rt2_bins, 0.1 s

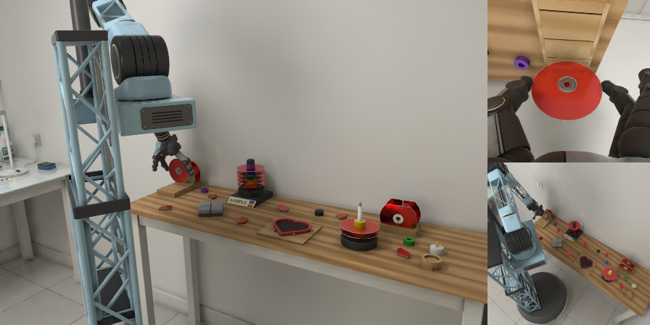R 315 594 905, 35 24 -91, -53 85 2, 117, tips 0 -73 176, 30 115 164, 0 67 178, -30 115 164. Camera -195 -1181 1403, 42 87 -25, 90 -44 -3

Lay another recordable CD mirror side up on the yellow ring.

0 129 127 141 128 128 126 84 128 128 128 128 128 128 128 128 128 128 128 128
